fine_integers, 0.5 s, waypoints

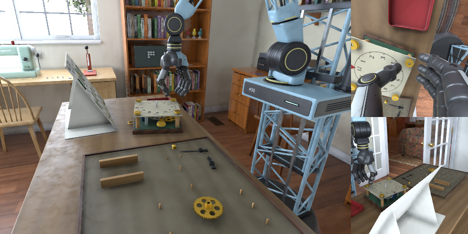R 481 -211 123, 0 0 -100, -100 5 0, 37, tips 0 -31 176, 30 29 178, 0 29 178, -30 29 178. Base. Camera 912 663 396, -42 -83 -38, -89 45 2
48093,-21090,12308,21656,-22732,-4,3709,0,-3138,17594,3034,2893,17798,0,2901,17840,-3034,2891,17794,0,0,0

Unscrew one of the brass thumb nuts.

48077,-21053,9973,21857,-22527,-35,669,0,-2253,17594,3034,1992,17802,0,1807,17846,-3034,2016,17799,6,-1,1
